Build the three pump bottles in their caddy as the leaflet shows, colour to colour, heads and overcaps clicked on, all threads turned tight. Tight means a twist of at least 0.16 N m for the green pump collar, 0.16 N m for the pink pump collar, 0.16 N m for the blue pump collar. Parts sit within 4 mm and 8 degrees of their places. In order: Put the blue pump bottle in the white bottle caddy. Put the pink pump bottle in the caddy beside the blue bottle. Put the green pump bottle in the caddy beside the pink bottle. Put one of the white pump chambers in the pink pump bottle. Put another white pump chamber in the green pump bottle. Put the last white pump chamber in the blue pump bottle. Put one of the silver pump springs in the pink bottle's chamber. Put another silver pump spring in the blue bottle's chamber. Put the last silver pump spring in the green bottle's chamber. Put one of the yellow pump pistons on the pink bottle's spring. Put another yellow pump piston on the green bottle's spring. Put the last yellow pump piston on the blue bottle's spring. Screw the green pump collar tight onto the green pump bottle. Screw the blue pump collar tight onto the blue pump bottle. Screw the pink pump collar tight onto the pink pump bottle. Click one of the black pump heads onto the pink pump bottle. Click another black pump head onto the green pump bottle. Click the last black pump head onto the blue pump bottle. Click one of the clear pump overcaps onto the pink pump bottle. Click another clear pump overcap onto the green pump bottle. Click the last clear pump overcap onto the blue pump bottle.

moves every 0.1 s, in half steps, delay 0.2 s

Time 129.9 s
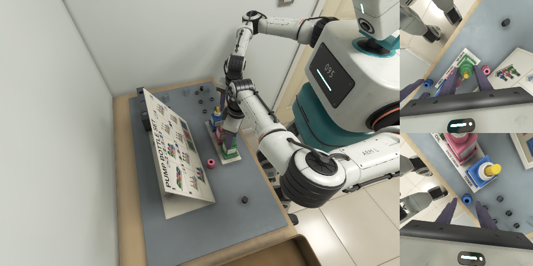C554 R533672409500600500412500547058e558600479 L529657355500600500487500401047e549578283

L500500500500388500500
L500502500500388500500e502488501
L501502498500390500500
L500498500500390500500
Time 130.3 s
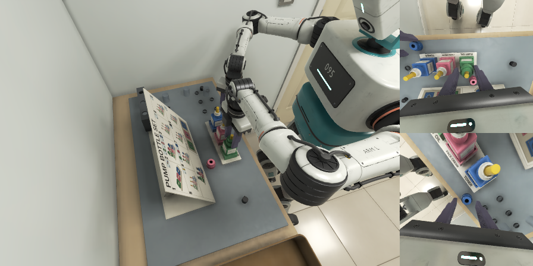C554 R533672409500600500412500547058e558599479 L529657355500600500558500418047e549576283

L500498500500388500500e501488502
L500500500498388499500
L500500500498388499500
L500500500500388500500e501488502
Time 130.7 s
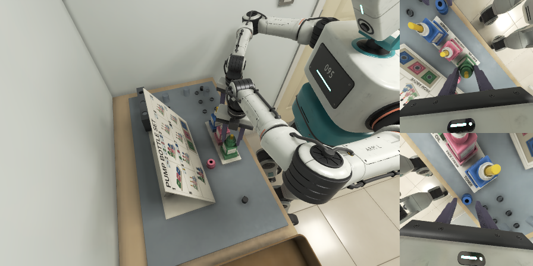C554 R533672409500600500412500547058e558599479 L529657355500600500600500499047e549574284

L500500500500390500500
L500500500500390500500
L500502500500388500500e501488502
L500500500500388500500
